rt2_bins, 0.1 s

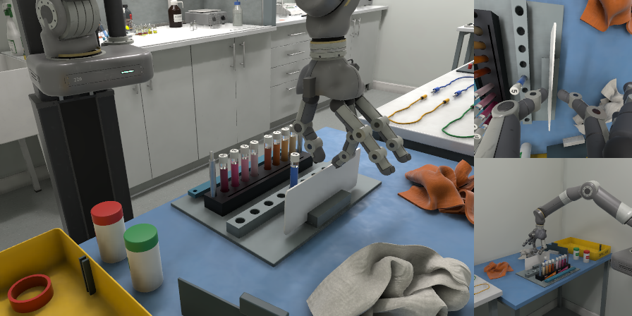R 713 260 131, 9 2 -100, 98 18 9, 17, tips 0 -21 176, 30 124 157, 0 19 178, -30 124 157. Camera 1157 -250 435, -75 51 -42, 57 82 -2

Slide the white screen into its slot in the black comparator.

0 128 128 126 128 128 128 226 128 128 128 128 128 128 128 128 128 128 128 128
